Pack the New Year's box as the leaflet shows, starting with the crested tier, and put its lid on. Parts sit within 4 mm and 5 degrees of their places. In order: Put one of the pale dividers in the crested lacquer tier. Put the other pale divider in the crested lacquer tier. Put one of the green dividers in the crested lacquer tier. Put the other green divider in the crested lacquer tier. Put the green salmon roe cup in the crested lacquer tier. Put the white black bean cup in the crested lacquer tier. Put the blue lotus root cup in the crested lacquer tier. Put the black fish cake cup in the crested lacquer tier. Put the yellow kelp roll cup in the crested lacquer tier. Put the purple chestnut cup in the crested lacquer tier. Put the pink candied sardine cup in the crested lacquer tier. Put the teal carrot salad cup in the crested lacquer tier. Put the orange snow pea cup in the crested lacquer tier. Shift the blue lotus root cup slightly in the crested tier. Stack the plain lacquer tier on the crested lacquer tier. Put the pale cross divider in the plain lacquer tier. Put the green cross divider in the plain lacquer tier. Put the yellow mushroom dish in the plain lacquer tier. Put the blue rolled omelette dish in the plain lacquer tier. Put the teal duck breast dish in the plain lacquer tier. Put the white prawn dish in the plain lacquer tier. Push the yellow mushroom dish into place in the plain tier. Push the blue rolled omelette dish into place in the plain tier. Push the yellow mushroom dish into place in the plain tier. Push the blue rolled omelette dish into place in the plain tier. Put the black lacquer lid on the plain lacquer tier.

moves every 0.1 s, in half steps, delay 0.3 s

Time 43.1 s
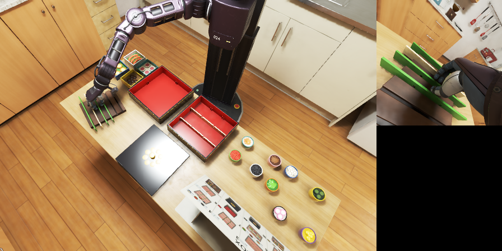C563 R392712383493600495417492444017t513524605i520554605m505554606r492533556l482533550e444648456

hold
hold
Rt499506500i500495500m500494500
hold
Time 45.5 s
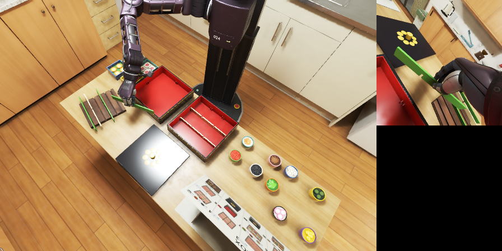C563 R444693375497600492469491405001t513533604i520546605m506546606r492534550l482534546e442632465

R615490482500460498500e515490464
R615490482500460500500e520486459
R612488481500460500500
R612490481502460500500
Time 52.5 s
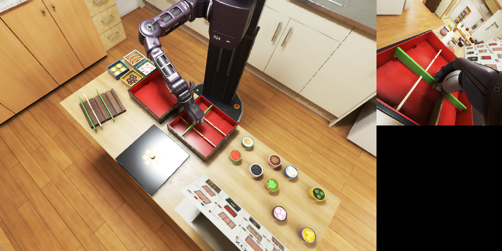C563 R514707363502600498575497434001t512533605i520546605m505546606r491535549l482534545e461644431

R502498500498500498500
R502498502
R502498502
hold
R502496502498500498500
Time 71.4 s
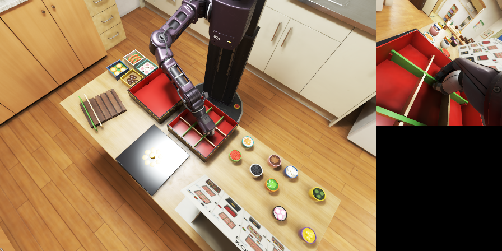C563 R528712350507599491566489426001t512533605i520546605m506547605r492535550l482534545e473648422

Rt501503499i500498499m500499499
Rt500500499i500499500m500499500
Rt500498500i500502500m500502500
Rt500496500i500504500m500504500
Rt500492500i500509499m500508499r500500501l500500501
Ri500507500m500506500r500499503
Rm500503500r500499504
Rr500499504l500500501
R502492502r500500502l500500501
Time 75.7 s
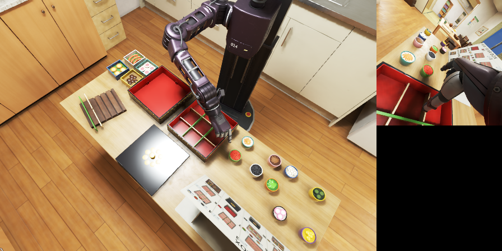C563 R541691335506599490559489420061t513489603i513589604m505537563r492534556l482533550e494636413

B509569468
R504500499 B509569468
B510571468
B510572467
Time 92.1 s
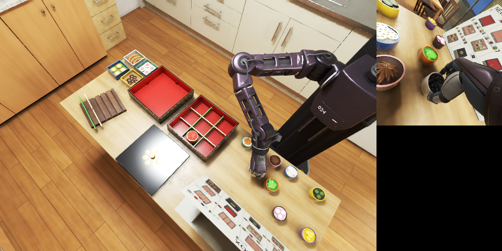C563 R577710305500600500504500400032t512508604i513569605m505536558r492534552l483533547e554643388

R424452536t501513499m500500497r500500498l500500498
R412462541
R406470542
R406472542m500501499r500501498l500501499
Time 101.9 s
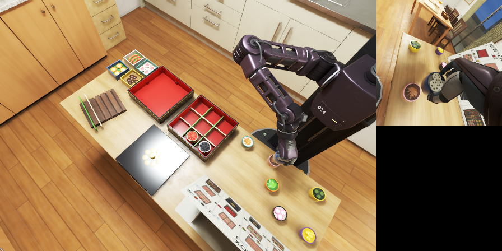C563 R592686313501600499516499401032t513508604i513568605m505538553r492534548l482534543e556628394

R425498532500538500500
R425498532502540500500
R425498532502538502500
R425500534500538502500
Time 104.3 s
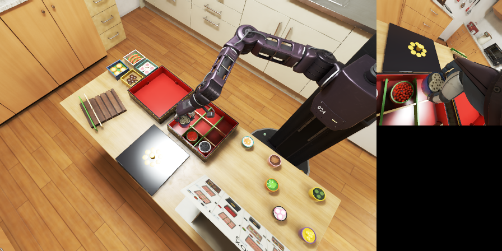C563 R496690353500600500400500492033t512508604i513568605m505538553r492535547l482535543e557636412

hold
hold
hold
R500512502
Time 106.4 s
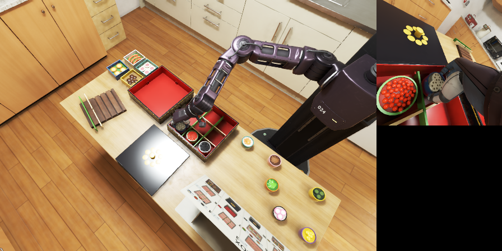C563 R494708355500600501400500495033t512508604i513568605m505538553r492535547l482535543e556643409

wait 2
Rt501507500i501494500
Rt499500500i500499500
Rt500498500i500502500
Rt500496500i500504500
Rt500493500i500508500m500499502r500500501l500499501
Rt500495500m500499505r500499505l500498504
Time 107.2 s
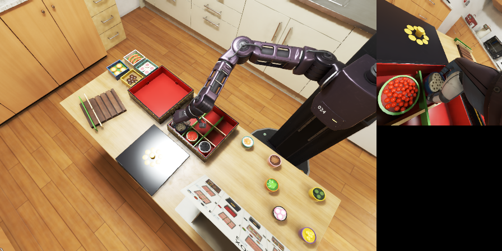C563 R494709354500600501400500495035t512506605i513570605m505538553r492535547l482535543e556643408

Rt500498500i500504500m500498506r500499504l500499503
Rm500499506l501498503
R502488500m500500504r500500502l501499504
R502468500m500501503e500482502
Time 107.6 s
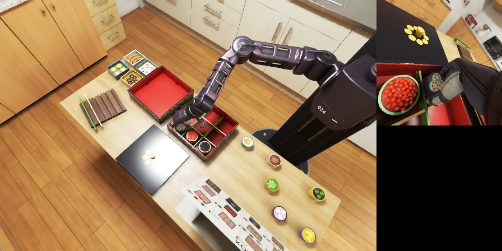C563 R494709354500600501400500495043t512501605i513577605m505536557r492534551l482533546e556643408

R509444494500498500500r500500502e504472509
R519426484500494500500r500500502e504466507
R538432466500484500500e506466509
R562452442500472500500r500500502
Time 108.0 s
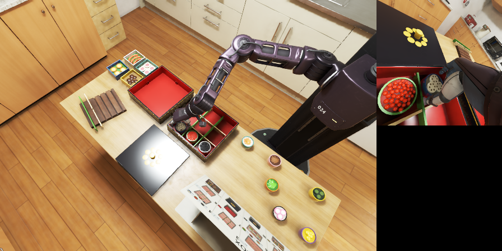C563 R495703354500600501400500495043t512501605i513577605m505537562r492534553l482532549e556640409

R579476427500464500500l500500501
R586490421500462498500
R586498421500462498500
R585500419500462500500e494492471
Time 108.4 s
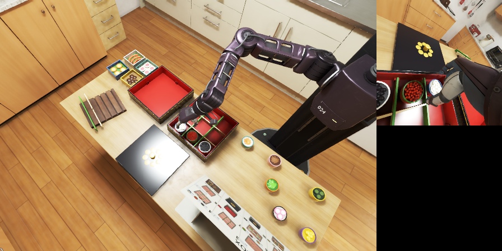C563 R506693344499600500403499477043t512501605i513577605m505537562r492534555l482532550e557635410

R587500419500462500500e494488460
R587500419500462500500
R587500419500460498500
R585498419500460498500
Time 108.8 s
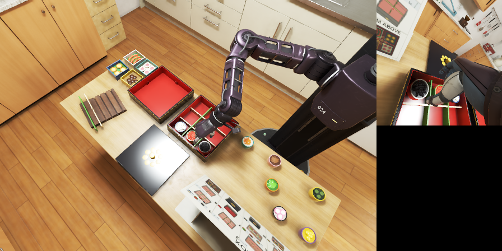C563 R524693327499600501412500452043t512501605i513577605m505537562r492534555l482532550e556633404

R585500419500462500500e497494444
R587500419500462500500e499490437
R588498421500462500500
R588498421500462498500
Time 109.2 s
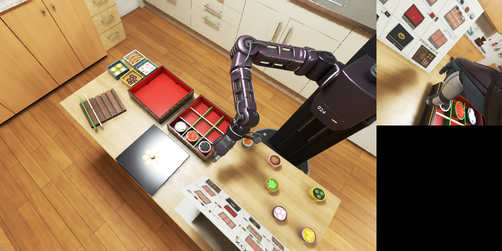C563 R542693311500600501429500429043t512501605i513577605m505537562r492534555l482532550e555633393

R586500421500462498500
R583500419498460500500e512498428
R587500419498460500500e517498423
R587498419500462500500e522500420
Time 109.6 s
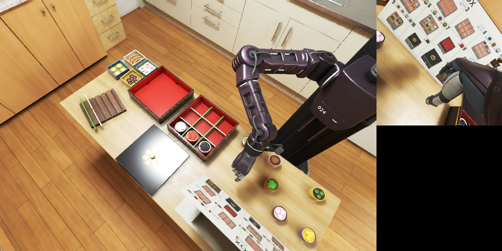C563 R559693294500600501451501413043t512501605i513577605m505537562r492534555l482532550e556632378

R586500421500462498500e527504421
R582502424500462498500
R579508427498464500500
R574518432498468500500
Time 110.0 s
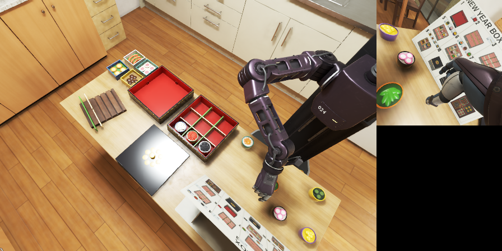C563 R579693276500600501481501402043t512501605i513577605m505537562r492534555l482532550e560632362

R557528448500476500500
R536534468500484500500
R520528486
R507514496498498500500
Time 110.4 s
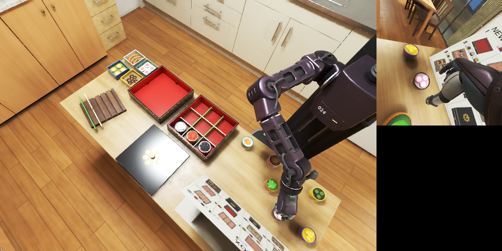C563 R592697264500600501501501400043t512501605i513577605m505537562r492534555l482532550e567637348

hold
hold
R502500500
R502502500
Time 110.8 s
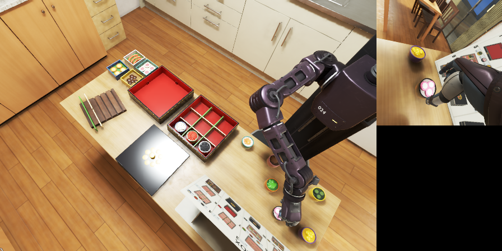C563 R594701262500600500504500400043t512501605i513577605m505537562r492534555l482532550e568640345

R502512500
R500526502e500510500
R500538502e500518500
R500542502e501526496
R502538502e501524496
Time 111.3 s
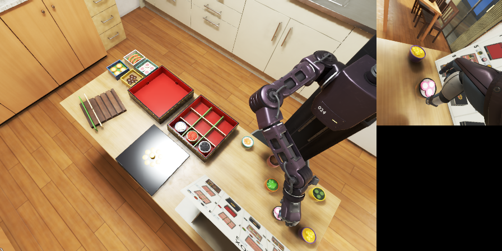C563 R594702262500600500504500400043t512501605i513577605m505537562r492534555l482532550e569641345

R502530502e503518495
R502518502
hold
hold
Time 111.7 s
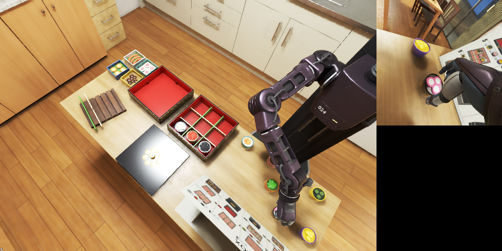C563 R594711262500600500504500400043t512501605i513577605m505537562r492534555l482532550e569646344

hold
Rt500504500i500495500
hold
Ri500495500
Rt500503500i500495500
Rt500503500i500495500
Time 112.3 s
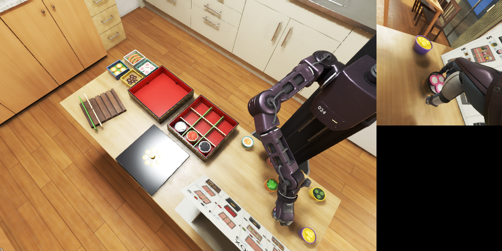C563 R594712262500600500504500400040t512503605i513575605m505537562r492534555l482532550e569646344

Rt501503500i500495500
Rt501499500i500499500
Rt500504500i500495500r500500499l500501499
Rt500510500i501491500m500500497r500500497l501500498
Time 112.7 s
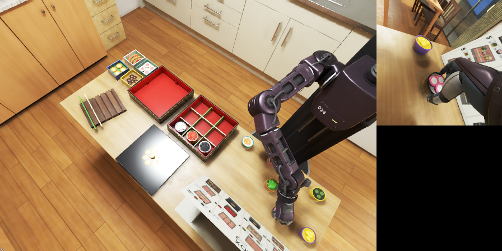C563 R594712262500600500504500400034t512506605i513570605m505537562r492534555l482532550e569646344

Rt500513499i501488499
R502488500l501500498
R504470497t501513499i501487498m500500497r500500498l501500498
R494454509r500500498
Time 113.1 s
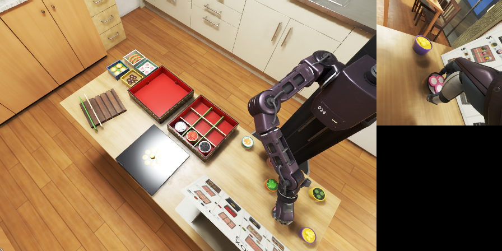C563 R594712262500600500504500400033t512507605i513568606m505537561r492534554l482533549e569646344

R478444533m500500497r500500498l500500498
R459446558t500513499m500500497r500500498l500500498
R446460574e461464577
R439476582m500500498r500500498l500500498
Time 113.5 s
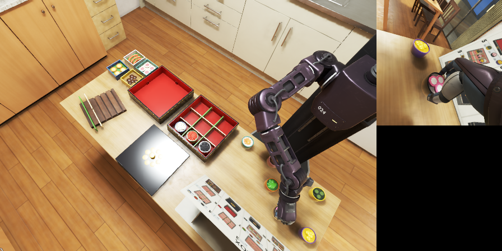C563 R593706263500600500504500400032t513507605i513568605m505537557r492534551l483533547e567641348

R438482586502500500500
R438486586m500501498r500501498l500501499
R436486587
R436488587e485490595
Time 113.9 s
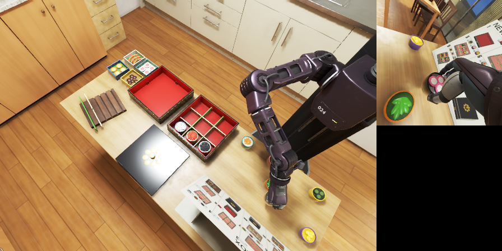C563 R581698279500600500504500400032t512507604i513568605m505537554r492534549l482533545e558636366

R438486586
R438486584
R438486584r499501499l500501499
R438486584
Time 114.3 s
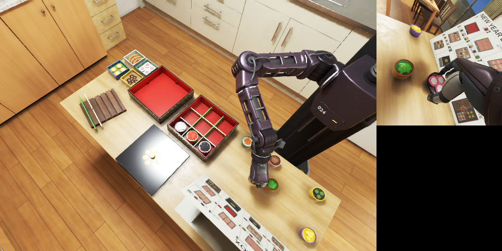C563 R567696297500600500504500400033t512507604i513568605m505538553r492535548l482534544e555634386

R438486584e511508585
R438486584e516504576
R436486585e516510568
R438486584e520510565
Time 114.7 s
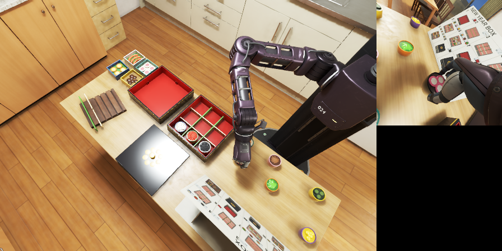C563 R551693317500600500504500400033t512507604i513568605m505538553r491535547l482535543e555636405

R436486585e520510559
R438488584e518512547
R439490582e516508540
R444498577
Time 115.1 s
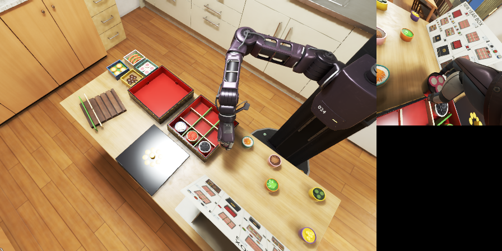C563 R539690333500600500504500400033t512507604i513568605m505538553r491535547l482535543e559638419

R447506570
R458518554
R474528534
R489524515
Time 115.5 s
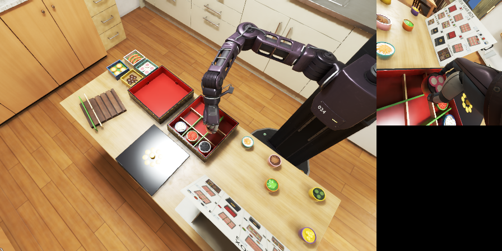C563 R526689349500600500504500400033t512507604i513568605m505538553r491535547l482535543e562641426

R497512505
hold
R504498499
hold
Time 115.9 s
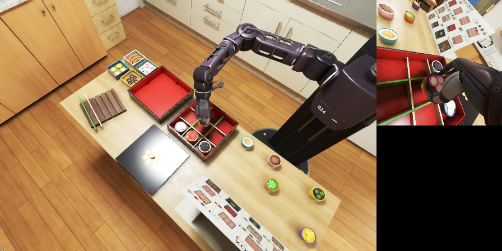C563 R521694356500600500504500400033t512507604i513568605m505538553r491535547l482535543e562643427

R504502499t502513499r500501500
R504518497
R504536497
R502546498
R502548500
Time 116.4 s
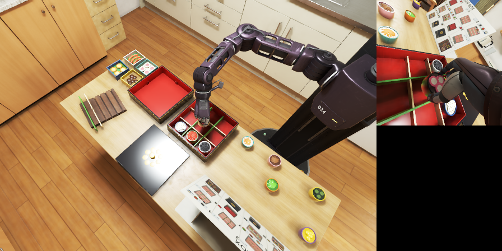C563 R521696356500600501504501400033t513507605i513568605m505538553r491536547l482535543e562643427

R502546500
R504542499e497508495
R504524499e497504495
R502506498
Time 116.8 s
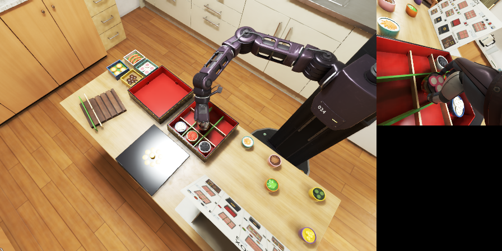C563 R521705356500600501504501400033t513507605i513568605m505538553r491536547l482535543e562647425

hold
R502498500
hold
Rt500506500i500494500
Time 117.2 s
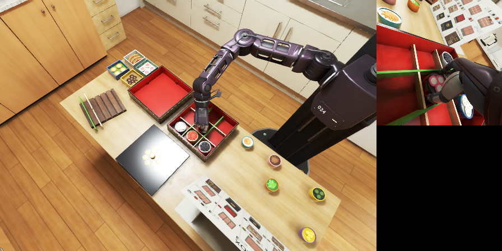C563 R521709356500600501504501400033t513507605i513568605m505538553r491536547l482535543e562648425

Rt501500500i500499500
Rt500498500i500502500
Rt500496500i500504500
Rt499494500i500509500m500499502r500500501l500500501
Rm500500505r500500503l501498502
Rt500498500i500504500m500500505r500499504l500499504
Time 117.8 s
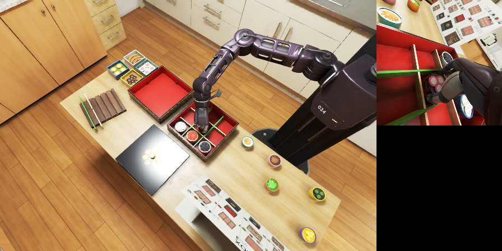C563 R521709356500600501504501400036t513505605i513570605m505538553r491536547l482535543e562648425

Rt500501500m500500505r500498506l500499503
R502488500m500500504
R504470497m500499504l500500501
R507448494r500500502l500500501
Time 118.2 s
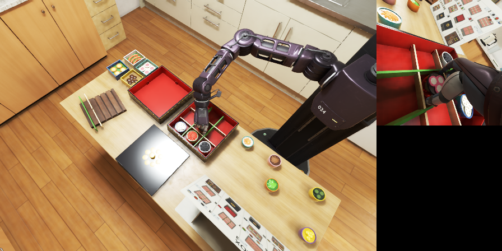C563 R521709356500600501504501400044t513500605i513577605m505538557r491535551l482533546e562648425

R514432489
R536434476500496500500m500500501l501500501
R565450458500490500500l501500501
R585472446500488500500l500500501e499480496
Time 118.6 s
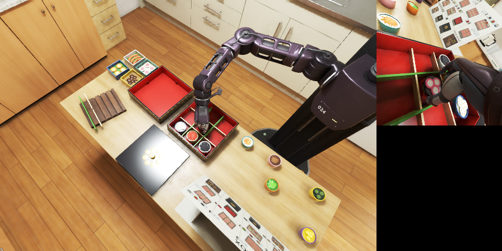C563 R522702355500600501504501400043t513502605i513577605m505537562r491534555l481533547e562645426

R592488440500488500500l500500501
R593496438500488500500l500500501
R595500437500488498500
R594500440500488498500
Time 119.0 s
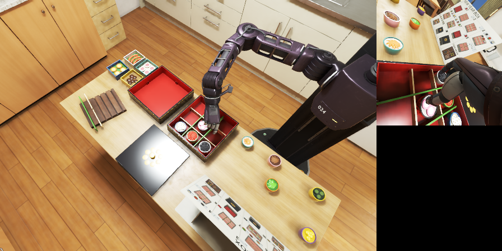C563 R535693347499600501510501401043t513502605i513577605m505537562r492534555l482533549e562641426

R596500439500488500500l501500501e484486460
R595498437500488500500e482482451
R593500438500488498500e482482440
R593500438500488498500e481488437
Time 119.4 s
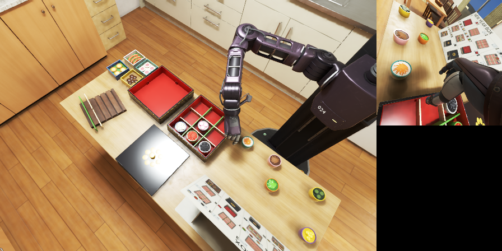C563 R555693334500600501519501402043t513502605i513577605m505537562r492534555l482533549e559639419

R594500440500488500500e483490426
R594500440498488500500e487488417
R594500440498488500500
R595498437500488498500
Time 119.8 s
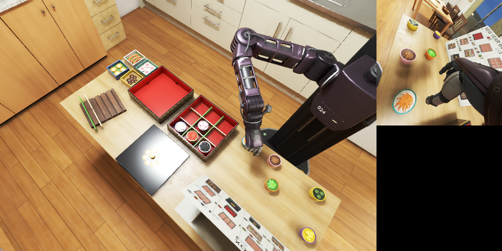C563 R574693322500600501527501404043t513502605i513577605m505537562r492534555l483533550e556635405

R594500440500488498500
R596500439500488500500
R594500440498488500500e515500397
R593500438498488500500e524496397
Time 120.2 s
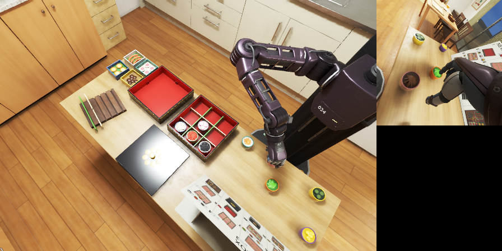C563 R593693309500600501535501406043t513502605i513577605m505537562r492534555l483533550e555634385

R594500440500488500500
R592500440500488500500
R590504441498488498500
R583512446498488498500
